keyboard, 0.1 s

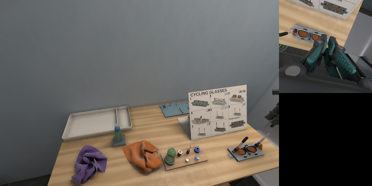R 666 451 401, -2 99 11, 98 0 20, 6. Base. Camera 678, 0 59 81, 100 0 0

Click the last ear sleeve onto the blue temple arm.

> d1 f10 s1 x6
